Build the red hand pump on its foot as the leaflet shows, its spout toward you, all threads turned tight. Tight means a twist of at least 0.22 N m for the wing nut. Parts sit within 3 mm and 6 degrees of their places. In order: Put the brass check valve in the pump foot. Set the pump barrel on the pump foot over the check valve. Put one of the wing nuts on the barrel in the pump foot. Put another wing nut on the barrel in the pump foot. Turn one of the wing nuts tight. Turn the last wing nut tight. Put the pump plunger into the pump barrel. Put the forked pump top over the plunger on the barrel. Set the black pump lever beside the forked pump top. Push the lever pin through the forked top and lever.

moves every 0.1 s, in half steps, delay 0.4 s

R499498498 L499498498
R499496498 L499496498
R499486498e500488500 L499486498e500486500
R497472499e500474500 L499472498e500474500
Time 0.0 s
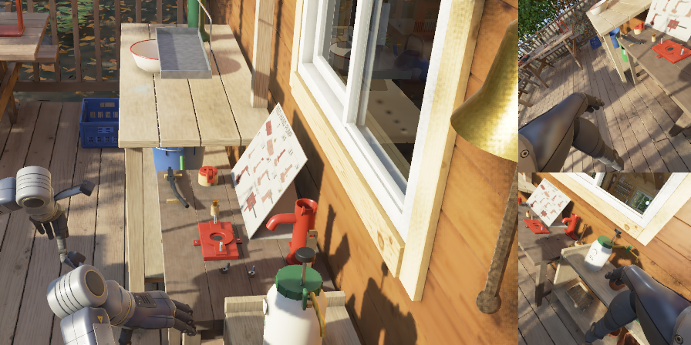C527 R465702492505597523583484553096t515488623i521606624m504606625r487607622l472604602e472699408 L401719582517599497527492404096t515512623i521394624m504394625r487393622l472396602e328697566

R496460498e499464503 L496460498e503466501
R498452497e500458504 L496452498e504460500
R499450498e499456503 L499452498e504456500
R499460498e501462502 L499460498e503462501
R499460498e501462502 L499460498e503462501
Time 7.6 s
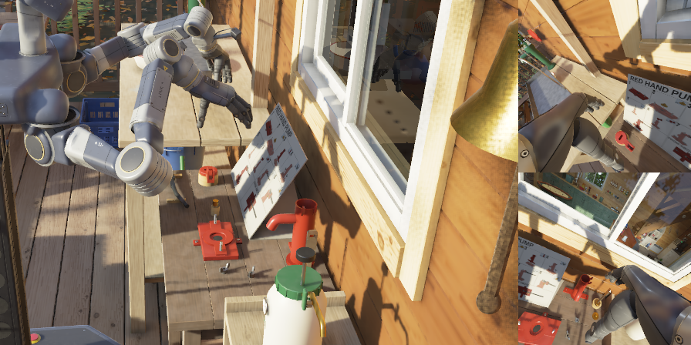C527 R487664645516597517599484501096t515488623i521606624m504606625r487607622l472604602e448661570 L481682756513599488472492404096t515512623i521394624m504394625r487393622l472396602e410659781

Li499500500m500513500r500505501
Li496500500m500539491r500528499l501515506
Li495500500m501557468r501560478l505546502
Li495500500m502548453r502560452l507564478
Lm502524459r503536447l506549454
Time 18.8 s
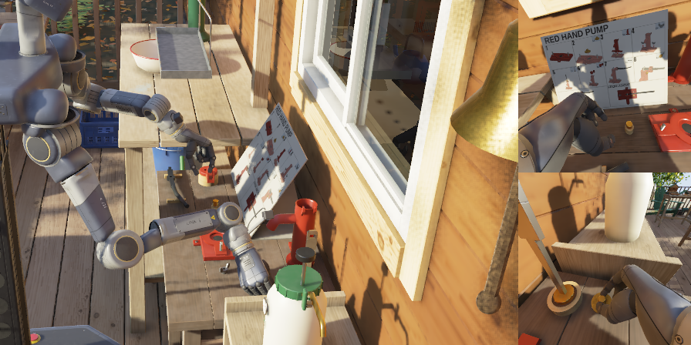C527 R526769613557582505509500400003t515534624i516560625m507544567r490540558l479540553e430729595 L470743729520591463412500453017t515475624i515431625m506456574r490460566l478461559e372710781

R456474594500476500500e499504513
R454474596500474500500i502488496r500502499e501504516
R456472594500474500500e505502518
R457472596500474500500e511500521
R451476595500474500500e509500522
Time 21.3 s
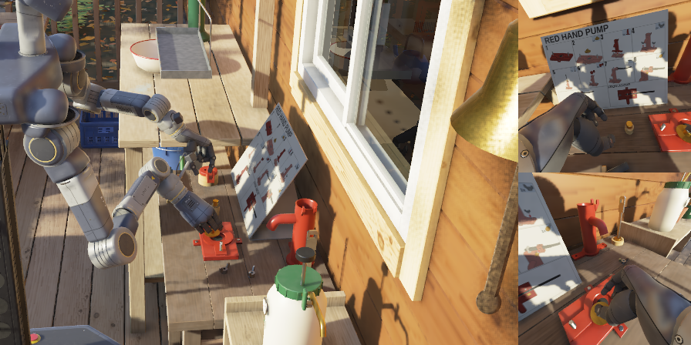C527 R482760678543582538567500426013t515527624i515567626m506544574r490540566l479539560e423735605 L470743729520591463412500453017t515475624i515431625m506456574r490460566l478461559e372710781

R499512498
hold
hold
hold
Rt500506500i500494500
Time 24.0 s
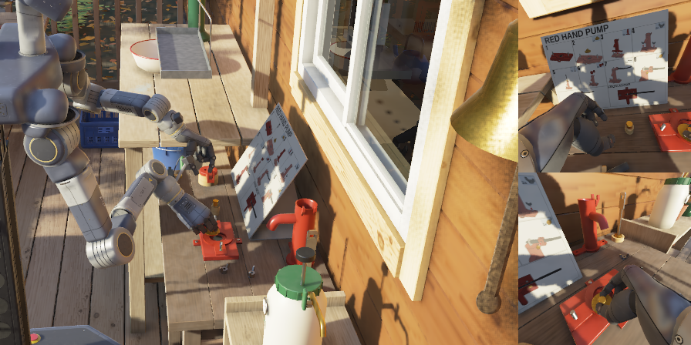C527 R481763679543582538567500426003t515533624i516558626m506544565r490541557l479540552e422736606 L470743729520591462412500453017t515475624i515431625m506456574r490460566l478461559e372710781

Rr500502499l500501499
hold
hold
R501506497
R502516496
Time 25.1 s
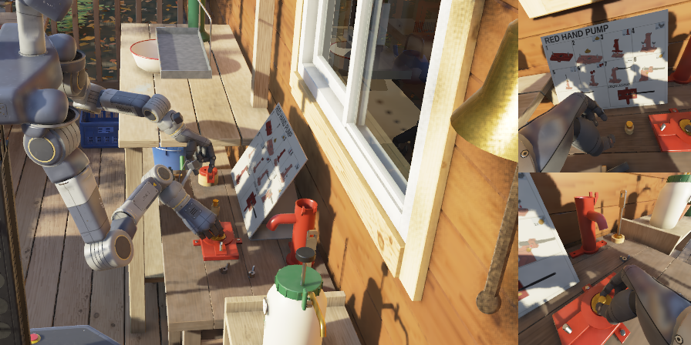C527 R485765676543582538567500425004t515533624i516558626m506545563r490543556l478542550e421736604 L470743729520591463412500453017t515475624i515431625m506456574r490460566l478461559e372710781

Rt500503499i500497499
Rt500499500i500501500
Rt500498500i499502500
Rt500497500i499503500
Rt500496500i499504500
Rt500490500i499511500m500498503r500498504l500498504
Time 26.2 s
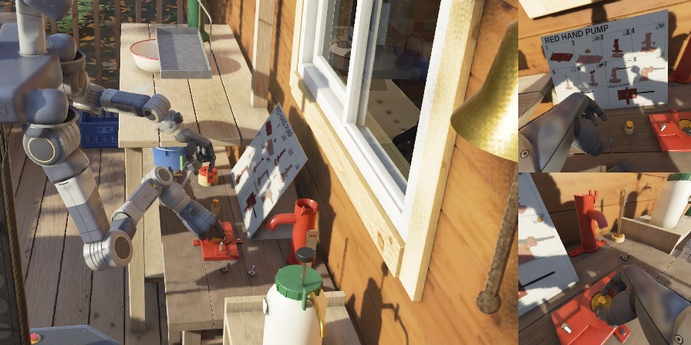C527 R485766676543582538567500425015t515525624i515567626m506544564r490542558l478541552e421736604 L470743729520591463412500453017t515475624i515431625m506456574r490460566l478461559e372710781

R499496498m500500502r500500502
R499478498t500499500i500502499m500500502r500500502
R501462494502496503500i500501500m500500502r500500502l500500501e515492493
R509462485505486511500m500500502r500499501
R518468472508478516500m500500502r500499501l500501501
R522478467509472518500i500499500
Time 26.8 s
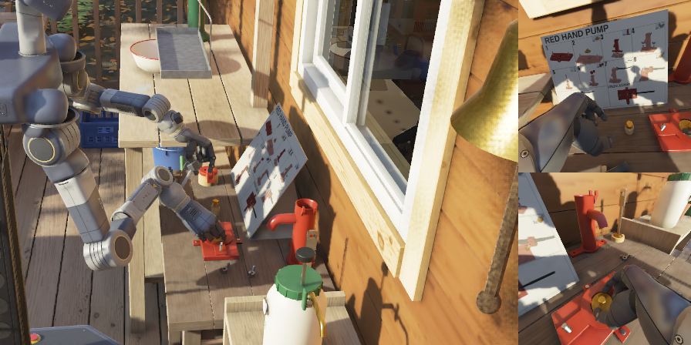C527 R485766676543582538567500425019t515523624i515571626m506543571r490541564l479538558e421736604 L470743729520591463412500453017t515475624i515431625m506456574r490460566l478461559e372710781

R524488466509470518500
R529492463511470517500
R536492460514470515500e498480449
R549490454520474506500e494482449
R562490451527480497500e484488456
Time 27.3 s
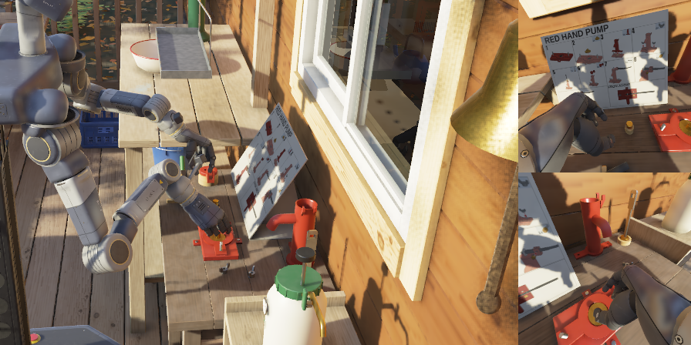C527 R487758672528584547576511436021t515522624i515572626m507543574r490540566l479539559e421734596 L470743729520591462412500453017t515475624i515431625m506456574r490460566l478461559e372710781

R567490453531486490500e480492465
R570490453534492486500e485492472
R571494455535494485500e494490475
R572494457534494483500
R569494459531496482500
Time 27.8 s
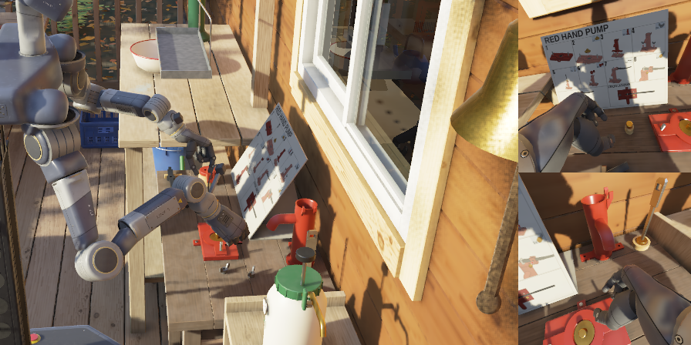C527 R499755662507576564588526460020t515522624i515572625m507543574r490540566l479539560e419731584 L470743729520591463412500453017t515475624i515431625m506456574r490460566l478461559e372710781

R563496465531498482500
R555496475532500480500
R549496481531504478500
R542500488528508477500
R538502493527510476500
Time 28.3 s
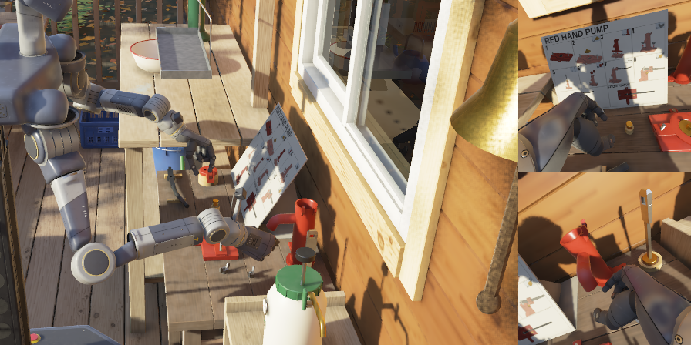C527 R519752650511552585594523474020t515522624i515572625m507543574r490540566l479539560e418727577 L470743729520591463412500453017t515475624i515431625m506456574r490460566l478461559e372710781

R531502497527512476500
R528502499525514477500
R523502502522514479500
R518502503520512483500
R508500502512508490500
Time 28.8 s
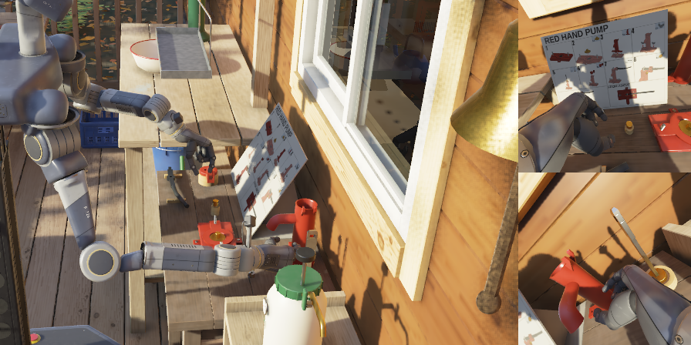C527 R533751645522523595596510475020t515522624i515572625m507543574r490540566l479539560e420732588 L470743729520591463412500453017t515475624i515431625m506456574r490460566l478461559e372710781

R502498499
hold
hold
hold
hold
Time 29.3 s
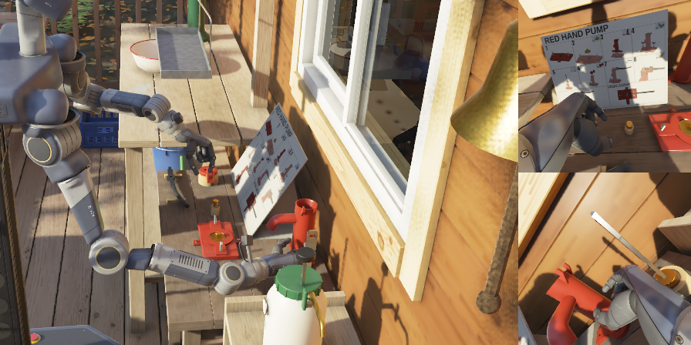C527 R539751646534500594594501466020t515522624i515572625m507543574r490540566l479539560e422735602 L470743729520591463412500453017t515475624i515431625m506456574r490460566l478461559e372710781

Rt500499500i500501500m500500501
Rt500492502i501510502m499499510r500499505l500499501
Rt500480502i500522501m498513534r499501525l501497513
Rt500471500i503525500m497542548r496527550l499509538
Rt500474497i503520498m498556540r497557550l493541547
Ri505514497m499546518r498559531l491563530
Rm500525502r501537508l494553508
Rm501513499r501517498l498528495
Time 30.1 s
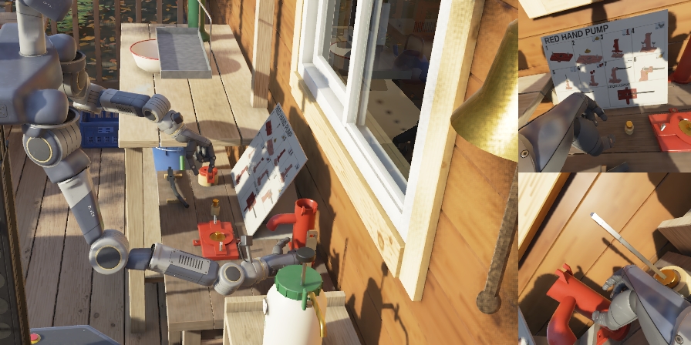C527 R539751646534500594594500466033t515514626i515582627m506543586r490538573l479538563e422736602 L470743729520591463412500453017t515475624i515431625m506456574r490460566l478461559e372710781

Ri501503499r500510498l501509496
Rm500505500l500506497
hold
R500498507t500509501i500493500m500491500r500492500l500495502
R508498523499500498500i500490500m500488500r500488500l500496502
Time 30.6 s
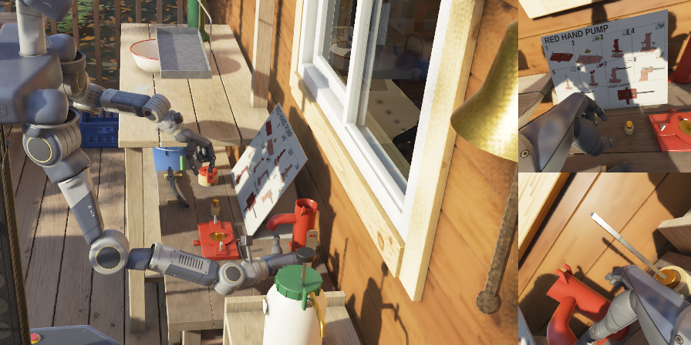C527 R539751646534500594594500466096t515489623i520603625m504602625r488599623l471599605e422735602 L470743729520591463412500453017t515475624i515431625m506456574r490460566l478461559e372710781

R517496541t500508501i500494500r500490500l501493503
R523492559i500499500m500499500l500501500
R522488564t500507501i500498501m500499500l500498501
R520484561t500502500i500498500
R517482549
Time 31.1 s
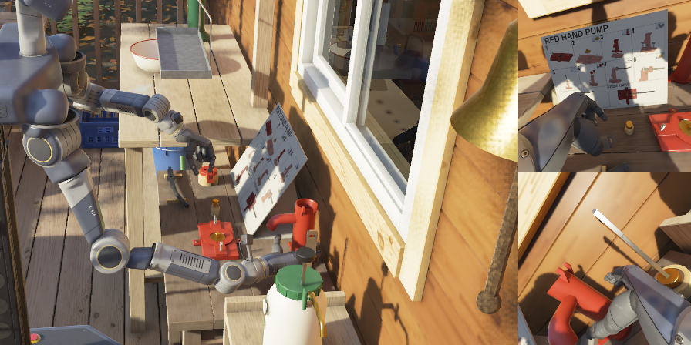C527 R540751648534500594594500466088t515495624i521597625m504599625r488599622l472598605e423735603 L470743729520591463412500453017t515475624i515431625m506456574r490460566l478461559e372710781

R510484534
R506488520
hold
hold
hold
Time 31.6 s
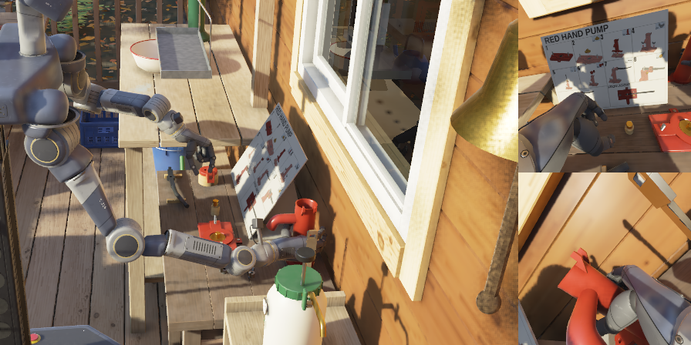C527 R546748664534500594594499466079t515500625i521594625m504595625r487595622l472596606e430732611 L470743729520591463412500453017t515475624i515431625m506456574r490460566l478461559e372710781

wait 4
R496498498
hold
hold
hold
Rt500505500i500494500m500495500r500495500l501488503
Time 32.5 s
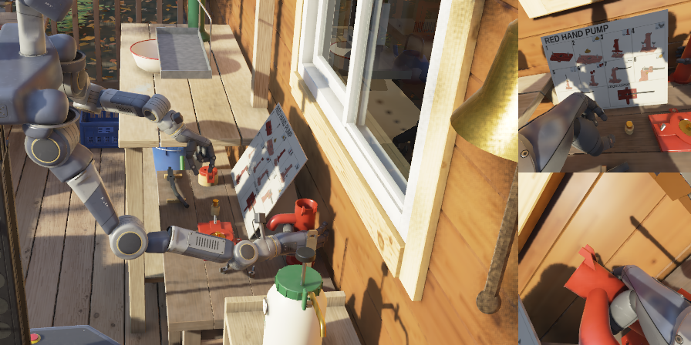C527 R547747666534500594594499466080t515499624i521594625m504595625r487595622l472596606e431731612 L470743729520591463412500453017t515475624i515431625m506456574r490460566l478461559e372710781

hold
Rt500505500i500494500m500495500l500489502
Rt500505500i500494500m500495500r500495500l500494500
Rt500505500i500494500m500495500r500495500l500496500
Rt500505500i500494500m500495500r500495500l500496500
Rt500505500i500495500m500495500r500495500l500495500
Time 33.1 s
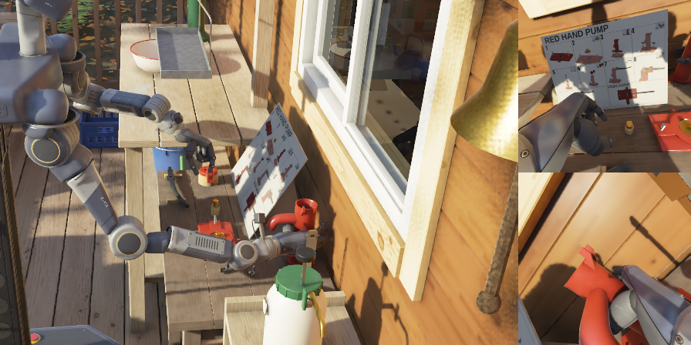C527 R547747666534500594594499466071t515503624i521589625m504591625r488591622l473585609e431731612 L470743729520591463412500453017t515475624i515431625m506456574r490460566l478461559e372710781

Rt500505500i500495500m500495500r500495500
Rt500505500i500495500m500495500r500495500l500495500
Rt500504500i500495500m500495500r500495500l500501500
Rt500504500i500495500m500495500r500495500
Rt500504500i500495500m500495500r500495500
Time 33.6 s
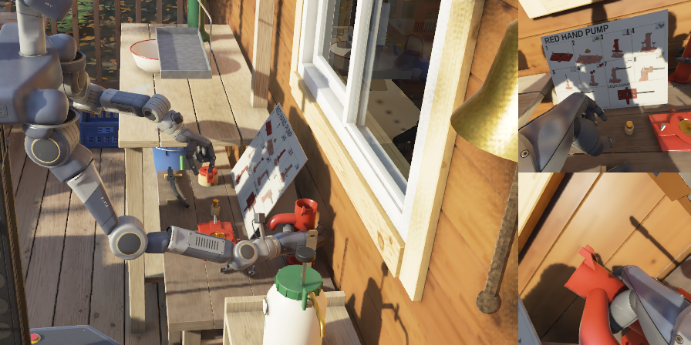C527 R547747666534500594594499466057t515510624i521581625m504583625r488584622l472578609e431731612 L470743729520591463412500453017t515475624i515431625m506456574r490460566l478461559e372710781

Rt500504500i501496500m500495500r500495500
Rt500504500i501496500m500495500r500495500
Rt500504500i500496500m500495500r500495500
Rt500504500i500496500m500495500r500495500
Rt500499500i500496500m500495500r500495500
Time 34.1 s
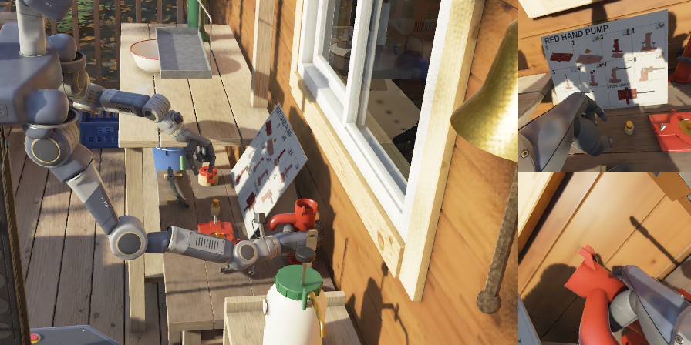C527 R547747666534500594594499466043t515516624i521573625m504576625r488576622l472578609e431731612 L470743729520591463412500453017t515475624i515431625m506456574r490460566l478461559e372710781

Rt500499500i500496500m500495500r500495500
Ri500501500m500495500r500495500
Rm500495500r500495500
Rm500495500r500495500
Rm500495500r500495500
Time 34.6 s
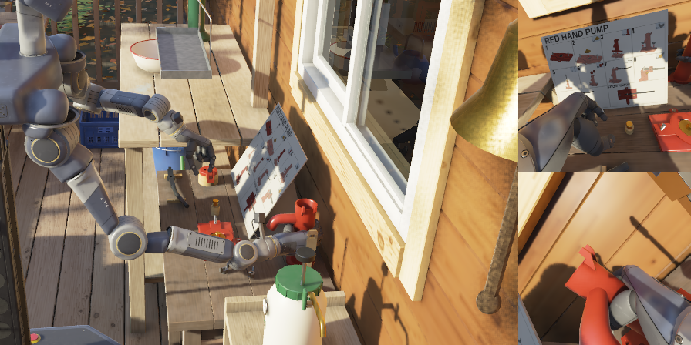C527 R547747666534500594594499466034t515519624i521568625m504568625r488569622l472578609e431731612 L470743729520591463412500453017t515475624i515431625m506456574r490460566l478461559e372710781

Rm500495500r500495500
Rm500495500r500499500
Rm500495500
Rm500495500
Rm500495500
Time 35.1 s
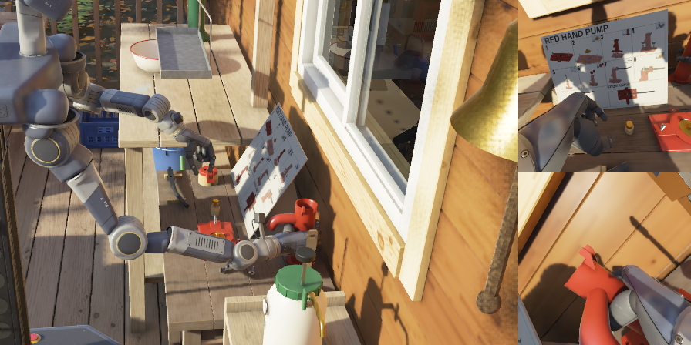C527 R547747666534500594594499466031t515519624i521569625m504560625r488562622l472578609e431731612 L470743729520591463412500453017t515475624i515431625m506456574r490460566l478461559e372710781

Rt501509499i500497499m500499499r500498499
Rt502525494i499489497m500495496r500496499l500499500
Rt504538487i499482494m500491494r500495498l500498500
Rt504538485i499481494m501489494r501493498l500497500
Rt503532487i500484495r501492497l500496500
Rt503530489l500496500
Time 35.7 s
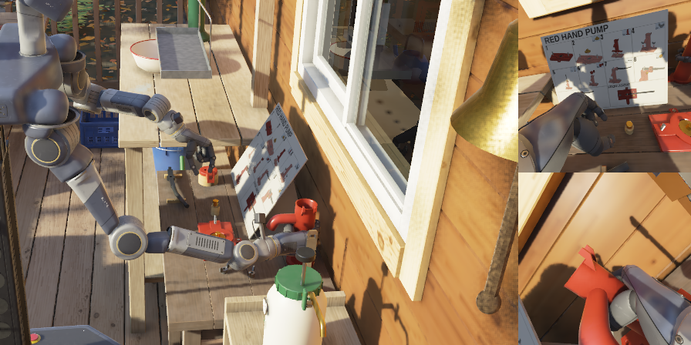C527 R547747666534500594594499466028t515519624i521569625m504555626r488561622l472578609e431731612 L470743729520591463412500453017t515475624i515431625m506456574r490460566l478461559e372710781

Rt502530489l500496500
Ri499486496r500494498l500496500
hold
hold
R500486496
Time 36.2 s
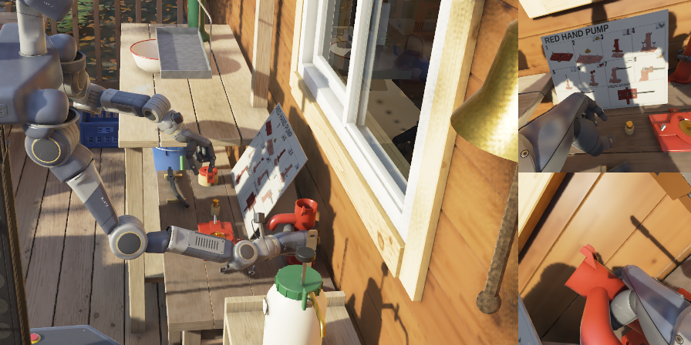C527 R547747667535500594594499465014t516528622i521562623m505552623r488559621l473575609e431732613 L470743729520591463412500453017t515475624i515431625m506456574r490460566l478461559e372710781

R498476497t502532488m499492497l501496500
R498458497
R498440497
R490430499t506533487m501493497r501497499l501497500
R477430498496500500500
R456440495494500502500
R441450490492498503500
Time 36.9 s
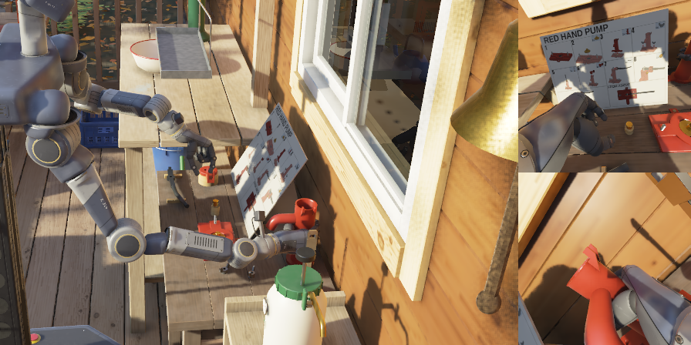C527 R547744666535500594594500465014t513528622i520562622m503552623r487559621l472575609e430732611 L470743729519591463412500453017t515475624i515431625m506456574r490460566l478461559e372710781

R433464491
R435462491494500502500e473490427
R437468495492500503500e485478420
R448474497e492476432
R460480500e484496475
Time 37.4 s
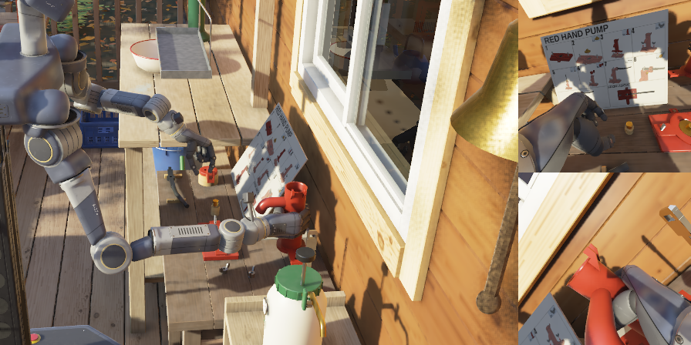C527 R537731664535502594594499465013t513529622i520562622m504552623r487559621l472575609e423735600 L470743729520591463412500453017t515475624i515431625m506456574r490460566l478461559e372710781

R469484496496498500500e467520519
R469484492
R464484492495500503500
R457482496
R452484502
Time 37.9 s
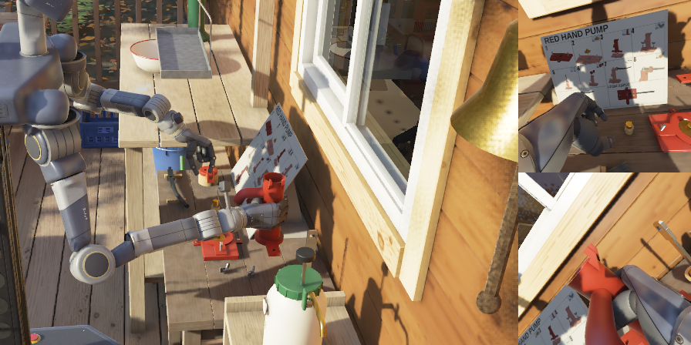C527 R523726664535504594594499465013t513529622i520562622m504552623r487559621l472575609e415733586 L470743729520591463412500453017t515475624i515431625m506456574r490460566l478461559e372710781

R456484505
R463486505
R456486509
R442486520496498500500
R431486537
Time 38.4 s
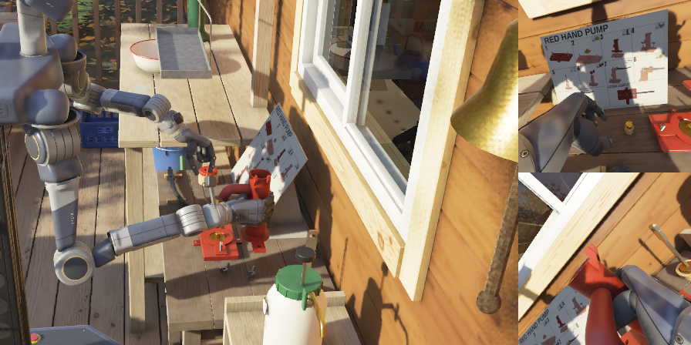C527 R513724663535506594594500465013t513529622i520562622m504552623r487559621l472575609e401741596 L470743729520591463412500453017t515475624i515431625m506456574r490460566l478461559e372710781

R428486551
R432490560
R440494562
R451496553
R461498539e465488539
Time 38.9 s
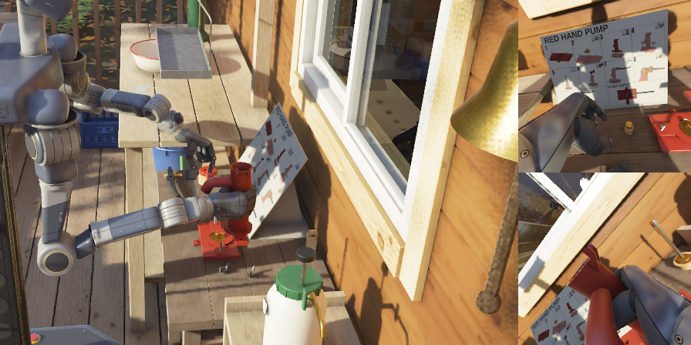C527 R500722670535506593594499465013t513529622i520562622m504552623r487559621l472575609e387744610 L470743729519591463412500453017t515475624i515431625m506456574r490460566l478461559e372710781

R475504521e476492525
R485512507
R492508498495500503500
hold
hold
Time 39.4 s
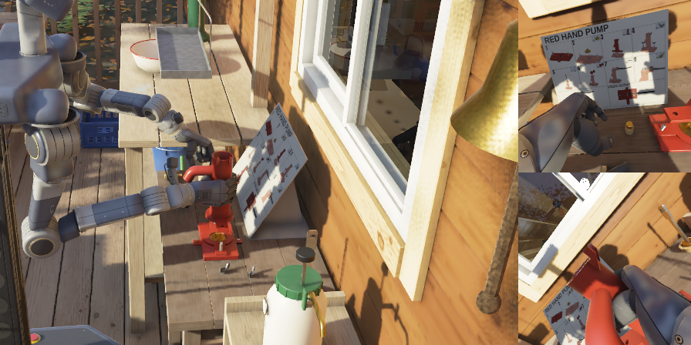C527 R488723685535506594594499465013t513529622i520562622m504552623r487559621l472575609e373742625 L470743729520591462412500453017t515475624i515431625m506456574r490460566l478461559e372710781

R494494494494498502500
hold
R493494493495500503500
hold
R494494494
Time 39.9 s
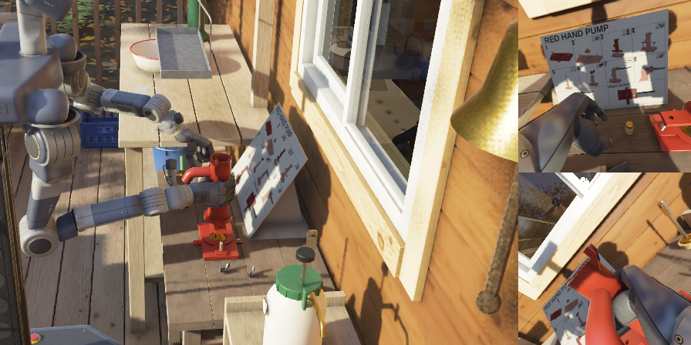C527 R488725685535506594594500465013t513529622i520562622m504552623r487559621l472575609e372742625 L470743729520591462412500453017t515475624i515431625m506456574r490460566l478461559e372710781

R495496496
R495508496
R493522497500498500500
R492526495
R492522495498498501500
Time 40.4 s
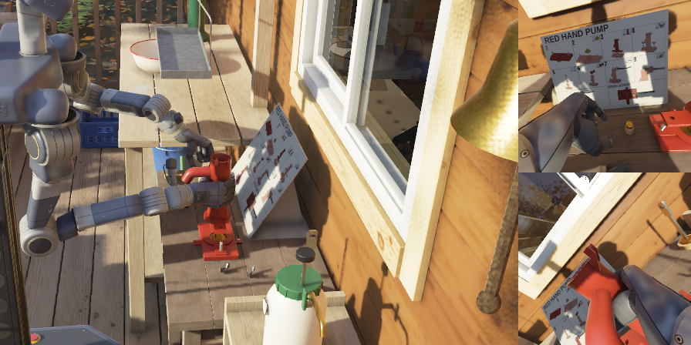C527 R488725685535507594594500465013t513529622i520562622m504552623r487559621l472575609e372742626 L470743729520591462412500453017t515475624i515431625m506456574r490460566l478461559e372710781

R493510493
R494502494
hold
hold
hold
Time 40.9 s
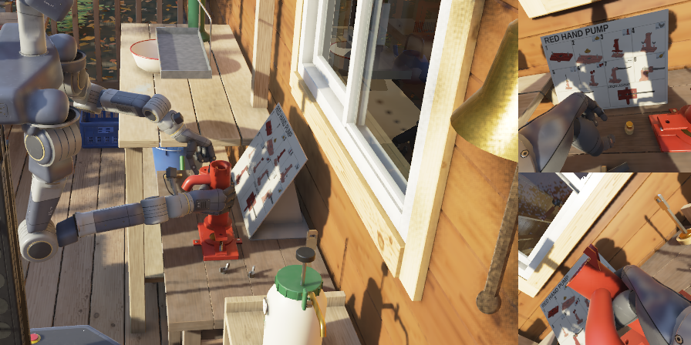C527 R488731686534505594594500466013t513529622i520562622m504552623r487559621l472575609e373742621 L470743729520591463412500453017t515475624i515431625m506456574r490460566l478461559e372710781

hold
R490498492
R489500490
R489498490
hold
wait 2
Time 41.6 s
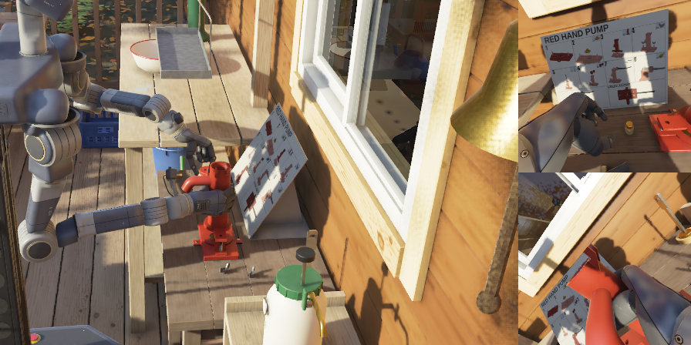C527 R488731685534505594594500466013t513529622i520562622m504552623r487559621l472575609e373742621 L470743729520591462412500453017t515475624i515431625m506456574r490460566l478461559e372710781

R497504495
R498512497497500499500
R497518495
R494520494
R495528492
R493532493497500502500
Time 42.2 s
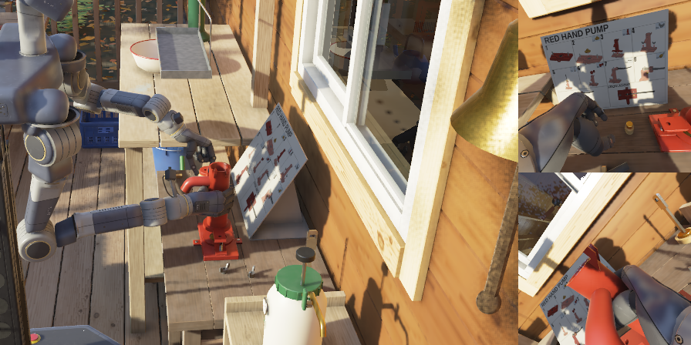C527 R487732685534505594594500466013t513529622i520562622m504552623r487559621l472575609e372742621 L470743729520591462412500453017t515475624i515431625m506456574r490460566l478461559e372710781

R494530494
R494524494
R494518494
R495510496
hold
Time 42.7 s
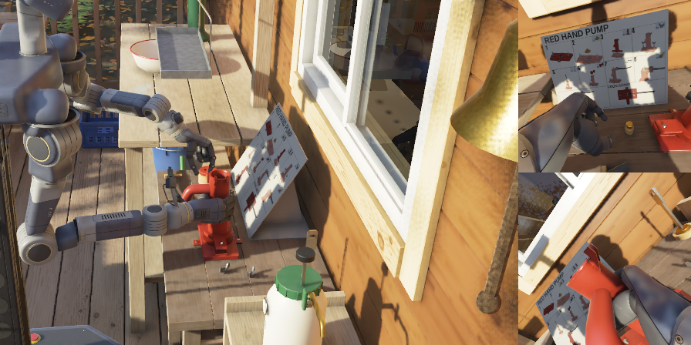C527 R488738685534505594594499466013t513529622i520562622m504552623r487559621l472575609e373742618 L470743729520591463412500453017t515475624i515431625m506456574r490460566l478461559e372710781

hold
R493510497500500500500t503517495i500493498m500496498r500498500l500498500 L485486484500500496500
R494510494t501500500i500499500m500499500r500499500l500500501 L470474467498500494500
R491512482t500499500i500502500m500502500r500502500l500502500 L452462450498502489500
R485514465t500499500i500503500m500503500r500503500l500503500 L441452438498502485500
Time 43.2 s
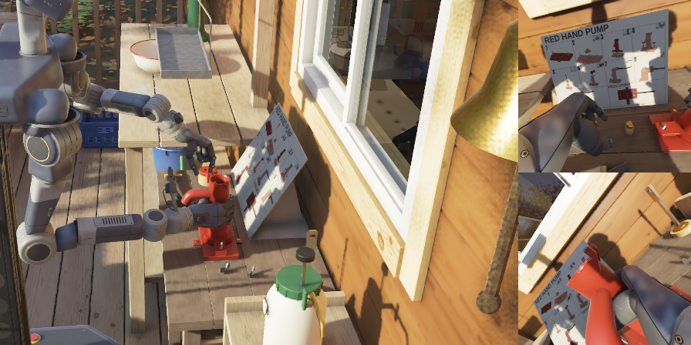C527 R488741685534504594594499466013t513529622i520562622m504552623r488559621l472575609e373742618 L470743729520591462412500453017t515475624i515431625m506456574r490460566l478461559e372710781

R478514438t500500499i500504501m500504500r500504500l500504499 L436446425498502485500e487524482
R471514417t500496500i500509501m500510499r500508499l501504500 L438446416498504485500e507526481
R471512395t501487501i500521502m501522498r501513498l499512500 L447452408499504487500e534536471
R475508378t502481501i500533500m501526496r501519497l501517497 L455458399501506487500e562546456
R484494375t502482500i501533499m501530495r501527497l500516496 L466466391502506489500e585552436
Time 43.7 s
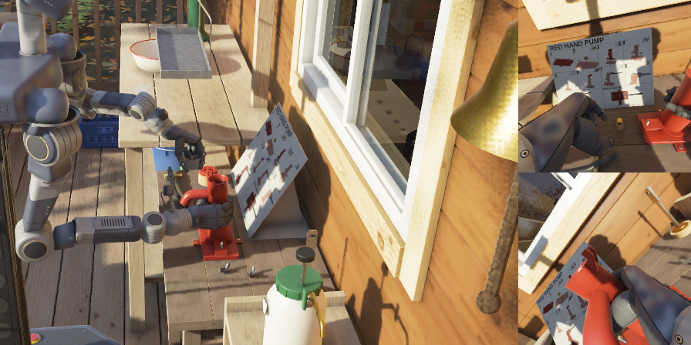C527 R486741683533503594594498467024t513522622i520565623m504557625r487564622l472577609e370742620 L461735720526588461412506454017t515475624i515431625m506456574r490460566l478461559e367714778

R493486396t501485500i501515499m500519499r500518499l500510496 L480476394501506490500e591558412
R499480408t500498500i500499500m500507501r500508500l500503499 L494486402500508493500e561566383
R499476416m500497502 L500494407502508496500e523568365
R498472411t500505501i500496501r500499501 L501502416503506498500e513546385
R500472403t500502500 L504506429504506500500e529518430
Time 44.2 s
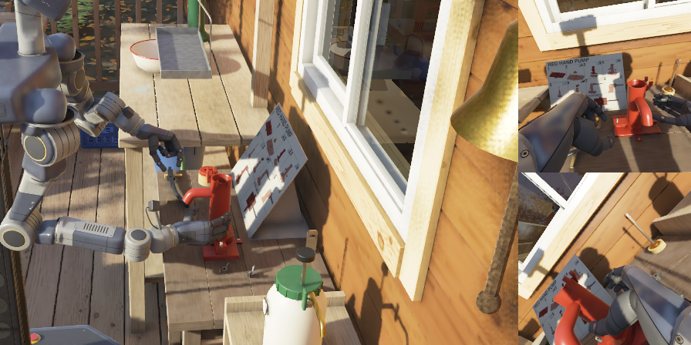C527 R480740658535503594594498465085t515496624i521600625m504592624r488591621l473596606e361738627 L448723694536584459411517458017t515475624i515431625m506456574r490460566l478461559e380725767

R502470399 L510506441503506501500e544498460
R502470399 L511504450502506499500e546490476
R502470402 L517510444503506501500e553486476
R499470406 L528518428507510503500e567478467
R498474423 L542530417508512505500e570472465
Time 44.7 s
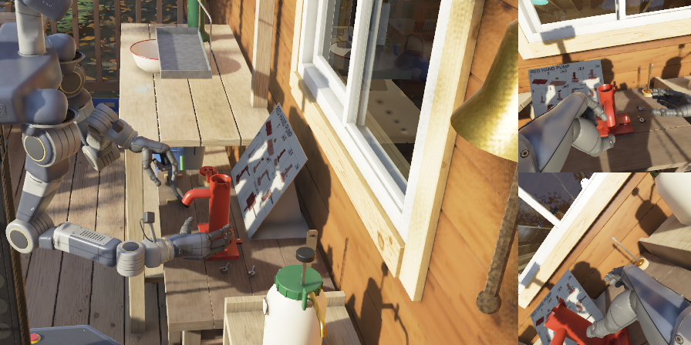C527 R480733633534504594594499466088t515495625i521598625m504598625r488599621l473599605e368740626 L448723671536584459409521463017t515475624i515431625m506456574r490460566l478461559e390738739

R499482446 L555540418510514508500
R499490472 L567548434512518511500
R499494491 L577556453515520512500
R498496501 L583562474516520514500
L585564489515518516500e538468500
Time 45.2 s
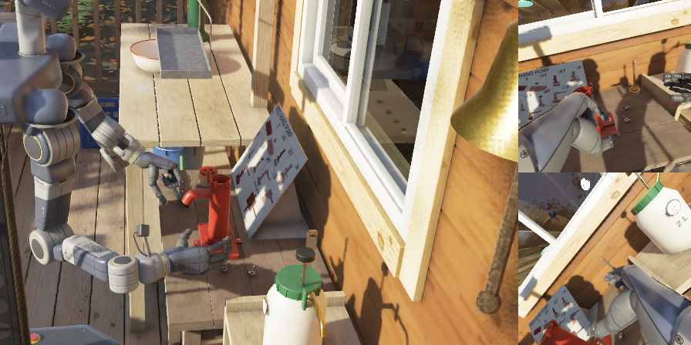C527 R481726607534504594594499466088t515495624i521598625m504598625r488599621l473599605e384744620 L455728654531587461406520471017t515475624i515431625m506456574r490460566l478461559e406733730

L585564503515518516500e536466501
L580564511514518515500e532468499
L565554513512514511500
L547536510507510507500
L527518509505506504500
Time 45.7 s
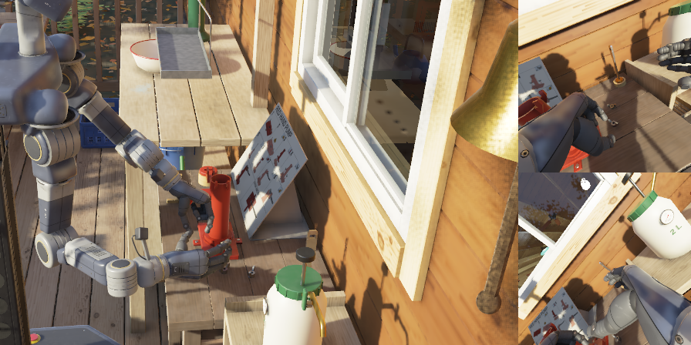C527 R481725603534504594594499466088t515495624i521598625m504598625r488599621l473599605e387744618 L476744642513595470401510489017t515475624i515431625m506456574r490460566l478461559e419725725

L509506506
hold
hold
hold
hold
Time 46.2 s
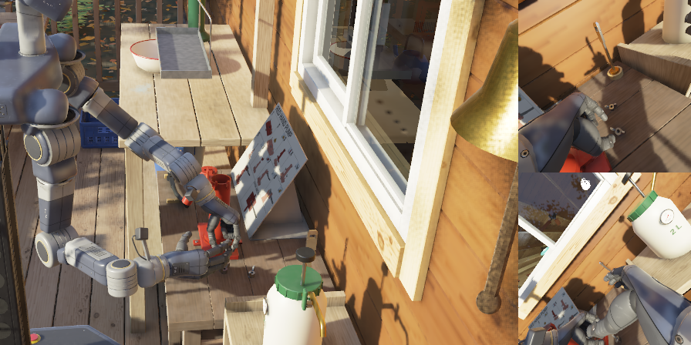C527 R481725603534504594594499466088t515495624i521598625m504598625r488599621l473599605e387744618 L491756644499598479400500501017t515475624i515431625m506456574r490460566l478461559e425719723

hold
R500498504
R503496508
hold
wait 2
L497518499500498500500
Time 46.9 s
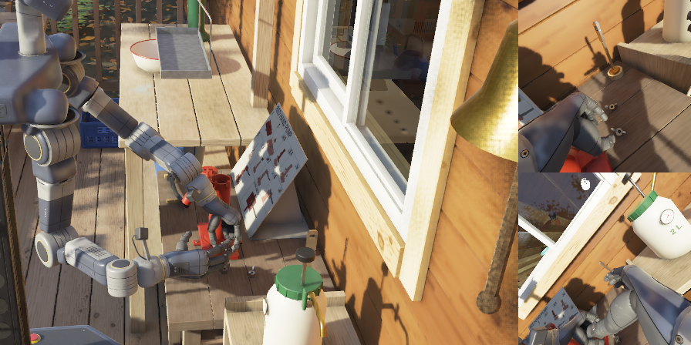C527 R482725604534504594594499466088t515495624i521598625m504598625r488599621l473599605e387744618 L491756644500598479400500501017t515475624i515431625m506456574r490460566l478461559e425719723

L498538497
L497552492
L499556491
L497546492
L497530495
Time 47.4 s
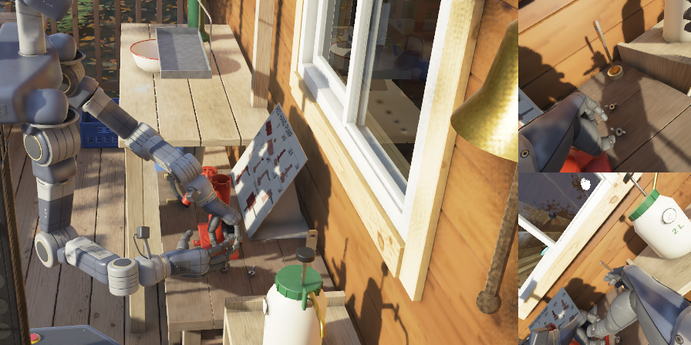C527 R482724604534504594594499466088t515495624i521598625m504598625r488599621l473599605e386744618 L491758644500598479400500501017t515475624i515431625m506456574r490460566l478461559e425719723

L499514498
hold
hold
hold
hold
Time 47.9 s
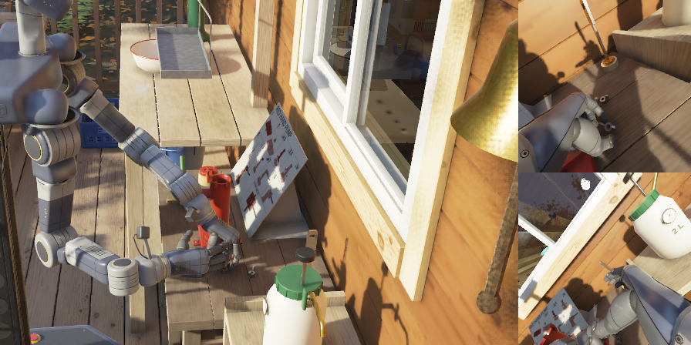C527 R482724604534504594594499466088t515495624i521598625m504598625r488599621l473599605e386744618 L491770642500598479400500501017t515475624i515431625m506456574r490460566l478461559e422722720

hold
L498496501
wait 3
Lt501495500i500504500
hold
Lt500495500
